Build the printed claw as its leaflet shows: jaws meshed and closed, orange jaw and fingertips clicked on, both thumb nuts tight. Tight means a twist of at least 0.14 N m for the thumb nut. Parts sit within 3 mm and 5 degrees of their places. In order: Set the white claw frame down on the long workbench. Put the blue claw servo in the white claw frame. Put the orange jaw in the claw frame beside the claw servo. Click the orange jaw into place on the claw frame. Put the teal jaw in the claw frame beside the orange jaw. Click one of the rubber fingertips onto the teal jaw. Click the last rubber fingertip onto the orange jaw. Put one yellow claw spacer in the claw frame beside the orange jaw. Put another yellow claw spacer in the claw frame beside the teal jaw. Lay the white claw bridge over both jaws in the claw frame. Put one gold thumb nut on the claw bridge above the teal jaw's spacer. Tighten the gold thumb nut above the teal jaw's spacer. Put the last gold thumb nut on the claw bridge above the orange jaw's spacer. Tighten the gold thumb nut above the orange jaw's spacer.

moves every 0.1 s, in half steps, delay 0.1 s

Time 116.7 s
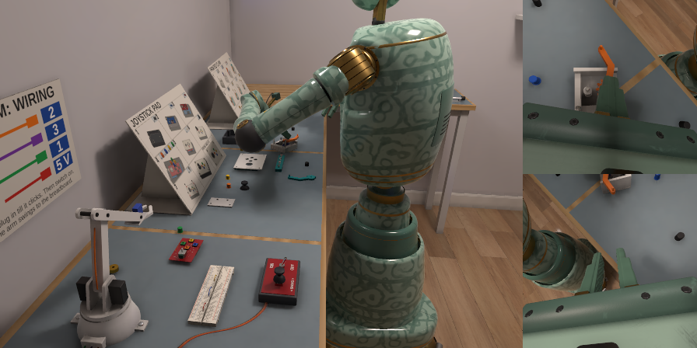C525 R566618650455570445423500564020e657552696 L526627612560570539555500416000e493592518

L500508500
L500510500
L500514500
L500516500
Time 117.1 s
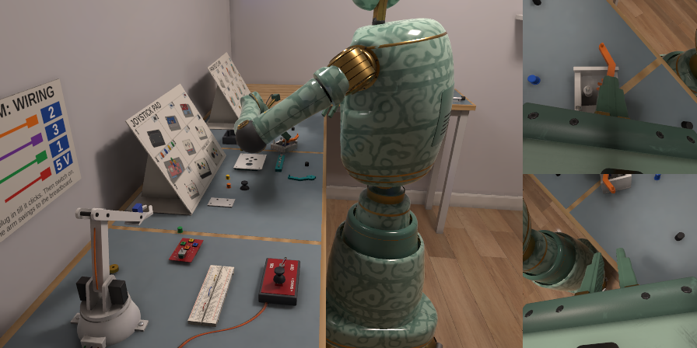C525 R566618650455570445423500564020e657552696 L526628612560569539554500416000e493592518

L500518500
L500498500500500500500
hold
hold
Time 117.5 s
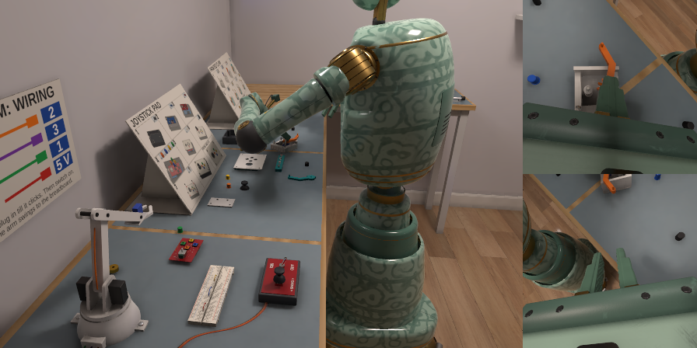C525 R566618650455570445423500564020e657552696 L526628612561569540554500416000e493592518

hold
hold
hold
L502492498
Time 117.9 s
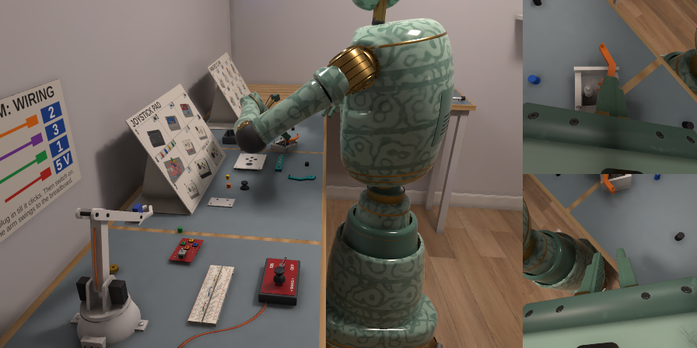C525 R566618650455570445423500564020e657552696 L526628612561569540554500416000e493592518

L502480498498500502519
L496466497
L489462492500500500500
L473470481
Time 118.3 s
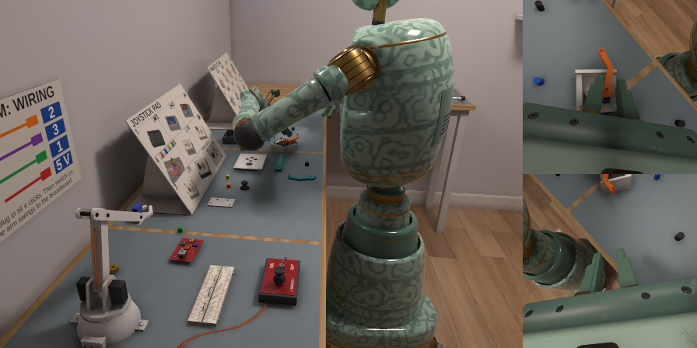C525 R566618650455570445423500564020e657552696 L525623612560570539554500416019e492590518

L462482475
L473492481
hold
hold
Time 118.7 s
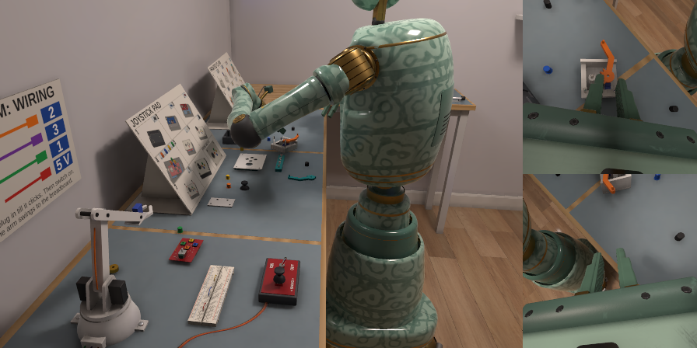C525 R566618650455570445423500564020e657552696 L519620608560569539555500416019e490587514

hold
hold
L489494504500492500509
L474488509502482500500
L463482516502476500500
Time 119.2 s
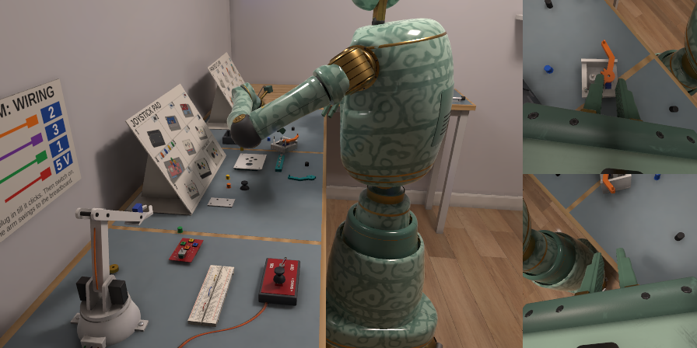C525 R566618650455570445423500564020e657552696 L518619608559569541556500417027e490587514

L454478518500470498500
L450478519500468498500
L448478519502468500500
L448476519502466500500
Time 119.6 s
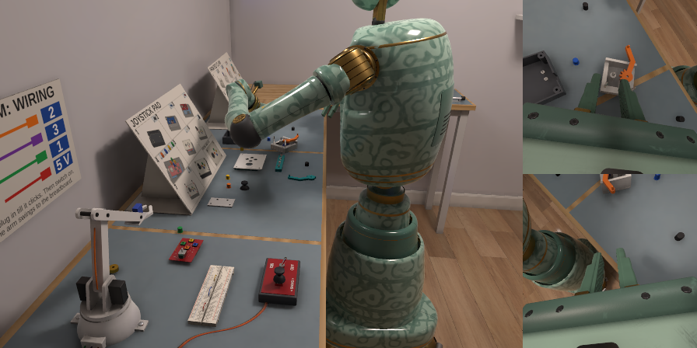C525 R566618650455570445423500564020e657552696 L508615612550569553573500431028e490586512

L450476517502466500500
L448476519502466500500
L448476519502468500500
L448474517502468500500
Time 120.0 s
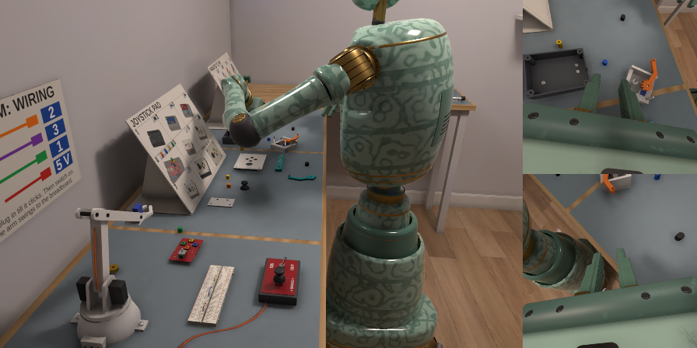C525 R566618650455570445423500564020e657552696 L497610617535568564588500452028e490585511

L450476517502468502500
L459480515502474502500
L470486511502480500500
L483492503500488500500
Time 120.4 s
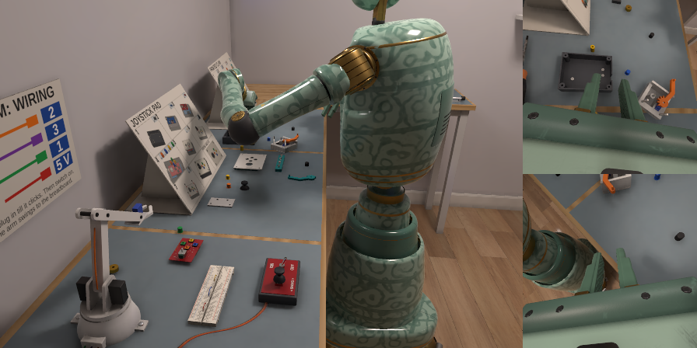C525 R566618650455570445423500564020e657552696 L486605620519568571596501473028e489584512

hold
hold
hold
L500500500
B500499501
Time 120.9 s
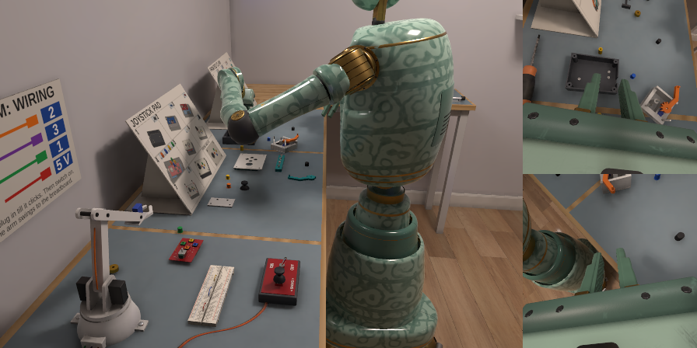C525 R566618650455570445423500564020e657552696 L484604621515568572598501478028e489583512

B501494510
B502483525
B503472541
B504464553
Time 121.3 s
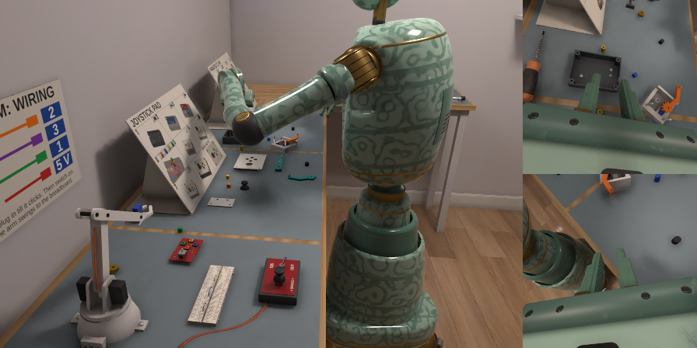C525 R563618652458570443420500560020e653552701 L483604619512568573599501483028e492583511

B505459561
B506457564
B506460559
B504466550
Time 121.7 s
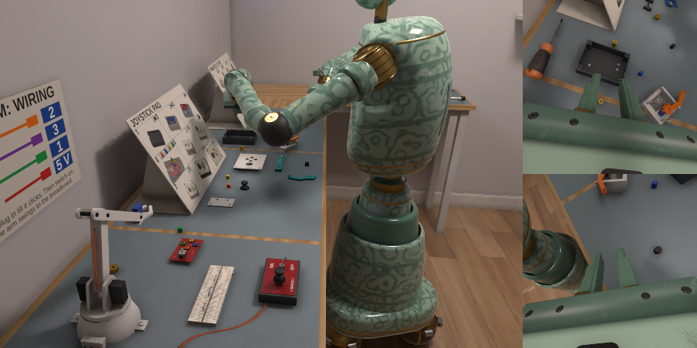C525 R554618659469570436410500544020e635552723 L482604612498568574600501502028e510583508

B503476536
B501487520
B499493511
B497488517
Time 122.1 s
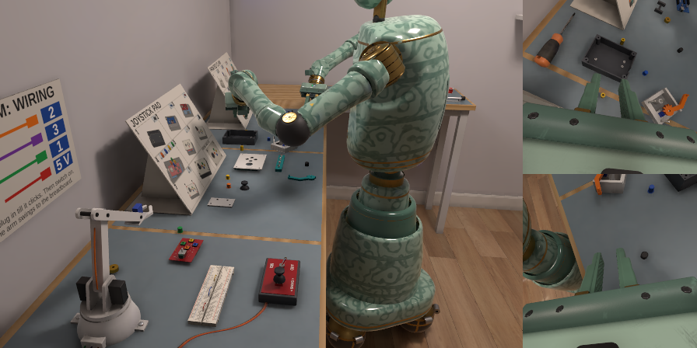C525 R549618662475570433406500535020e621552735 L481605608491568573599501511028e521583507

B495478531
B494470545
B493463555
B492460559
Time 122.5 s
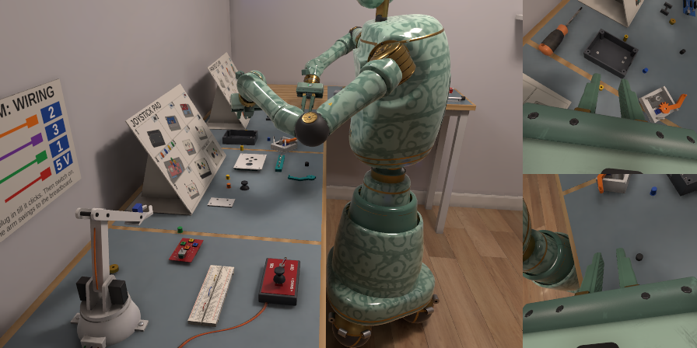C525 R547618665483570431403500524020e611552743 L485604604483568572598501522028e534583507

B492460560
B493464554
B494470544
B495479531
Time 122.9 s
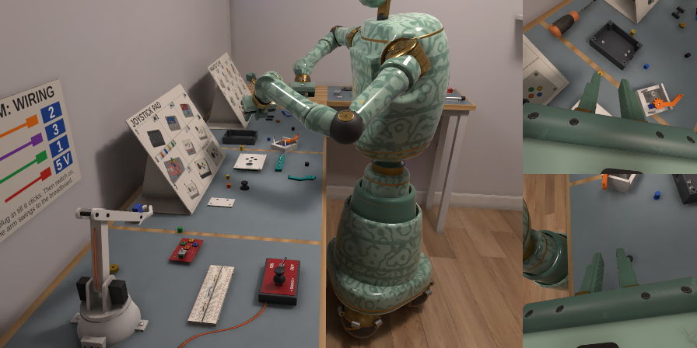C525 R542618667495570429400500507020e592552756 L492604597471568568592501538028e556583510

B497490515
B497494510
B493489519
B488481533
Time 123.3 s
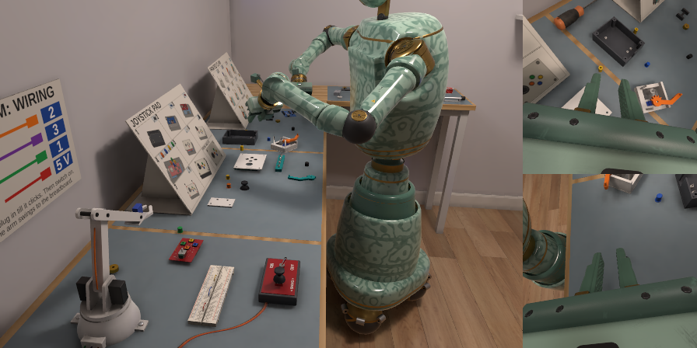C525 R540618667499570429400500502020e584552760 L494605594467568566590501544028e565583512

B484473545
B481468554
B480466558
B481466558
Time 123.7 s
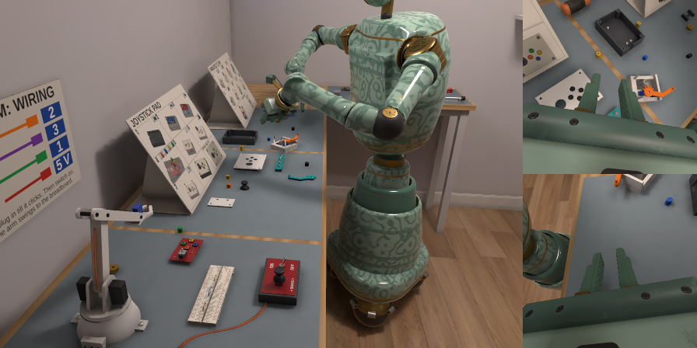C525 R541618668509570429401500487020e572552765 L506604589458568560583501556028e586583517

B482468553
B484474544
B489482531
B494491516
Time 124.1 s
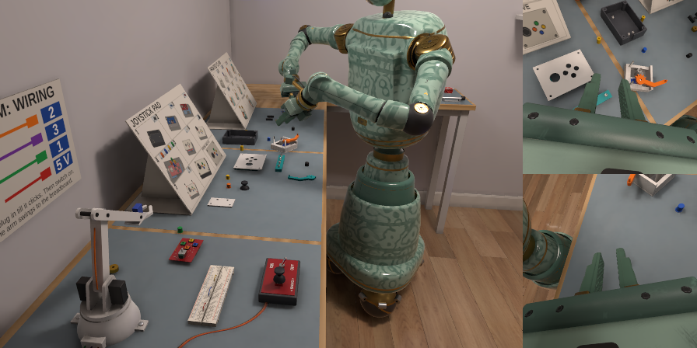C525 R541618669520570431404500472020e556552769 L518604585449568553573501568028e609583527

B495495510
B490491519
B482485534
B475479547
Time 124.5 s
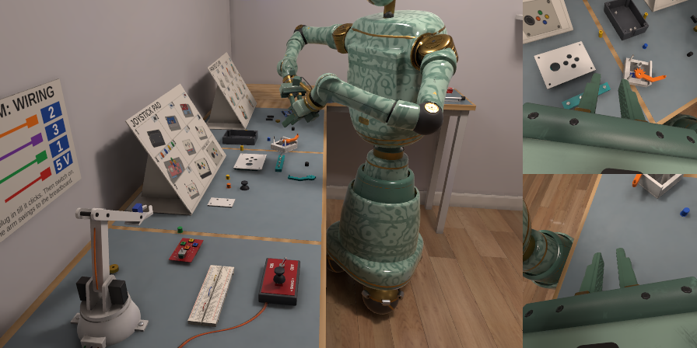C525 R542618668524570433406500467020e551552770 L524605583447568551569501572028e617583531

B471475556
B470473560
B470473560
B472476554
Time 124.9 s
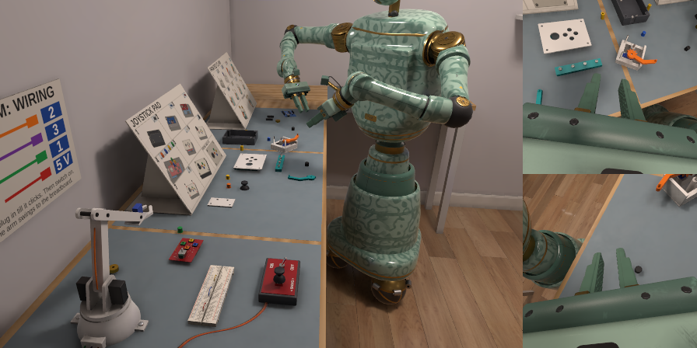C525 R548618668535570438413500451020e539552770 L545604581439568541556501583028e644583544

B477481543
B485488527
B494495512
hold
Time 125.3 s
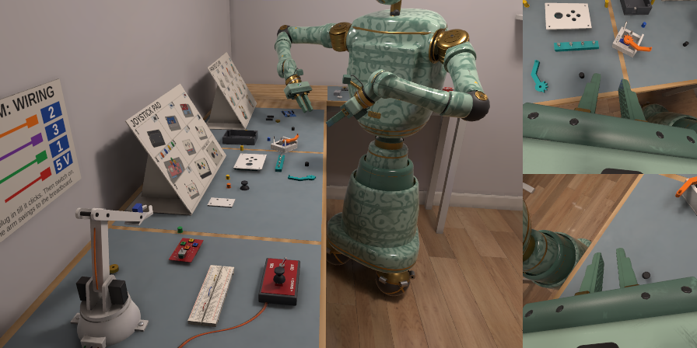C525 R551618669542570442419500442020e530552768 L558604582434568533546501589028e664583558

hold
hold
hold
hold
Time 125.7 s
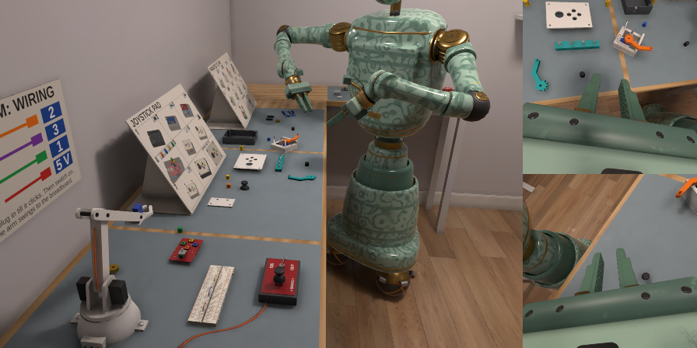C525 R551618668542570442419500442020e530552768 L558604582434568533546501589028e664583559

hold
L494486487500492498500
L487474471500484498500
L481472458503476496500
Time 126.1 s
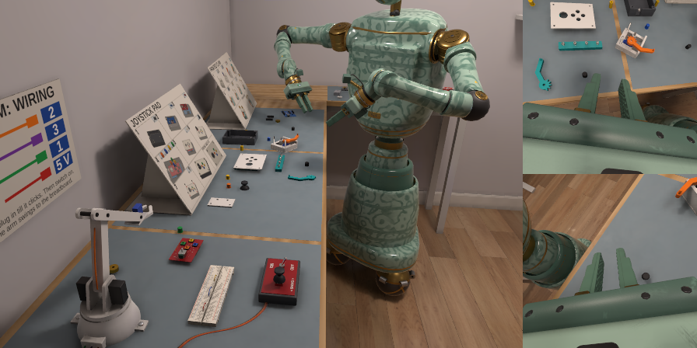C525 R551618668542570442419500442020e530552768 L557602579434568531543501590028e664583558

L475476447503470494500
L472492444501468496500
L470514444498466498500
L470532444496466497500
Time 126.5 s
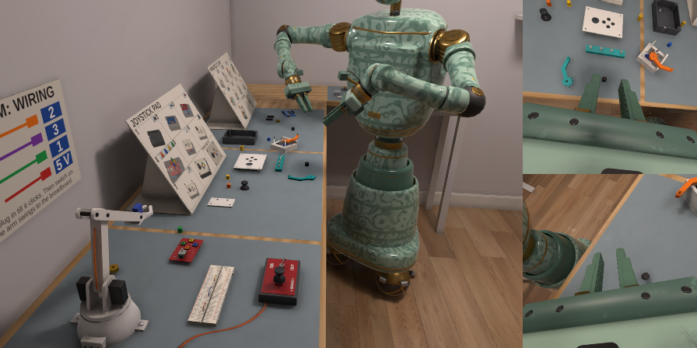C525 R551618668542570442419500442020e530552768 L551600568431570516521498598028e660580558

L469546448498466498500
L470558454498466500500
L471568460497466504500
L472576462497466506500
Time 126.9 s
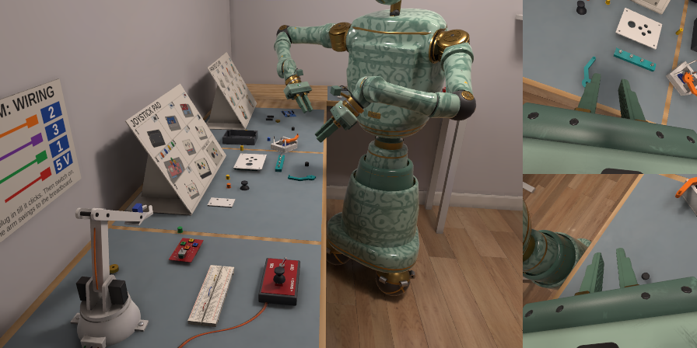C525 R551618668542570442419500442020e530552768 L544611557430571498496499600028e654583560

L476578463496468509500
L481568468496474509500
L488552477497482508500
L494526489497490506500
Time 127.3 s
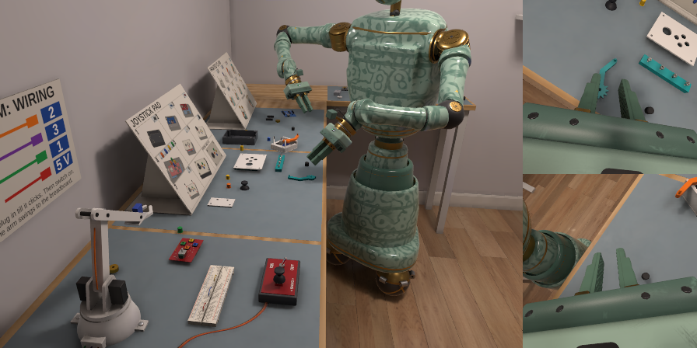C525 R551618668542570442419500442020e530552768 L539626549428567482475500597028e650592567

L498510498
hold
hold
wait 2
L502498500
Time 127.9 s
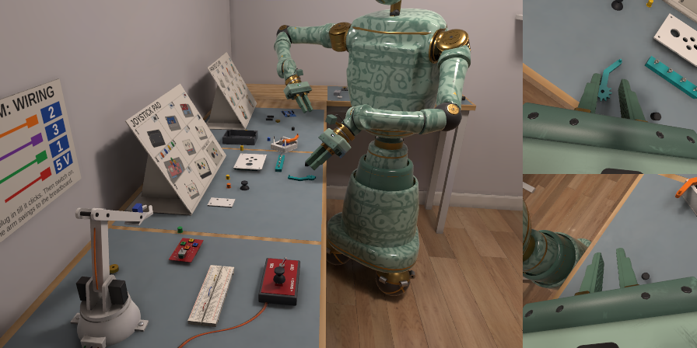C525 R551618668542570442419500442020e530552768 L538629548427566479472500596028e650595569

L502498502
L502498502
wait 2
L480508488
L463518479500502500500
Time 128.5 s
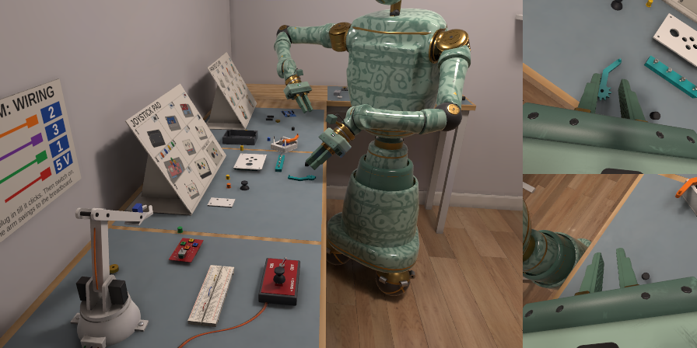C525 R551618668542570442419500442020e530552768 L538629549428566479472500596028e650595569

L468526484
L483526491
L495524495
L500522500500500500500
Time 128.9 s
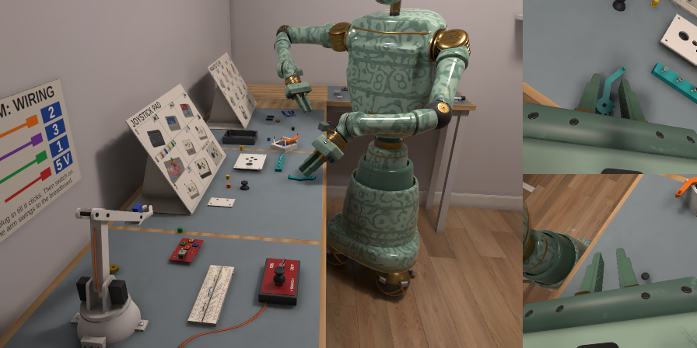C525 R551618668542570442419500442020e530552768 L532634545427566480473500596028e643594572

L500516500
L500510500
L500504500
L500502500
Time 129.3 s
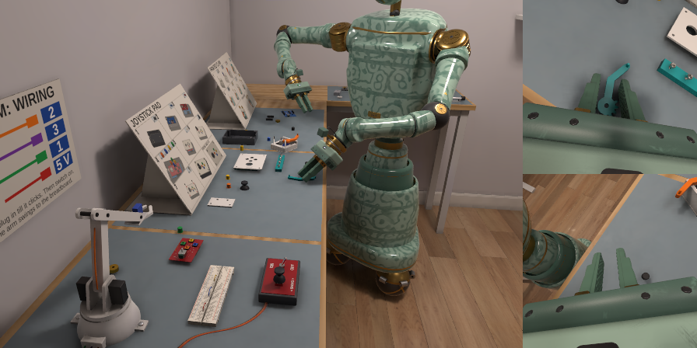C525 R551618668542570442419500442020e530552768 L532638545427566480473500596028e642595573

hold
hold
L500502500500500498472
hold
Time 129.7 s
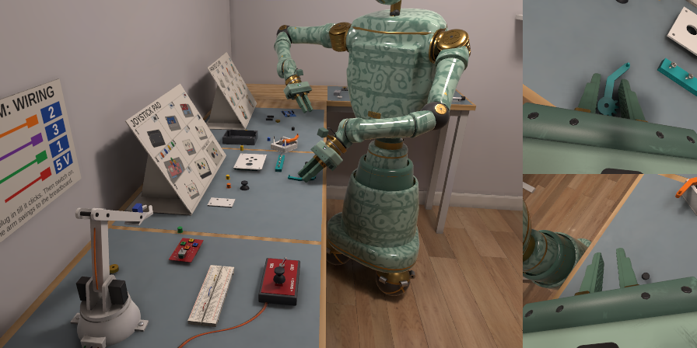C525 R551618668542570442419500442020e530552768 L532638545427566480473500596026e642595573

hold
hold
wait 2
L503476505500504500500
L508450512500510500500
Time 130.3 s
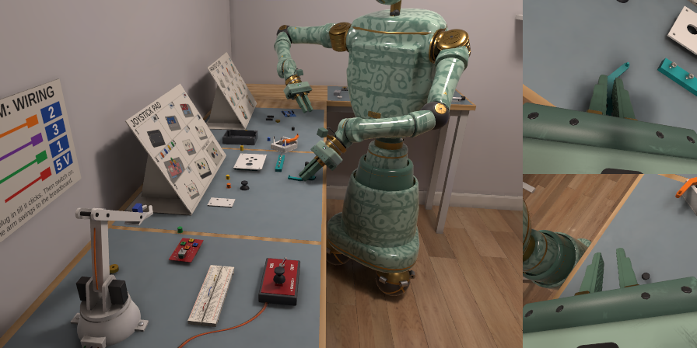C525 R551618668542570442419500442020e530552768 L532638545428566480473500596010e641595573

L515438529500520500500
L522440545500530498500
L525440551500536498500
L527442554502538500500
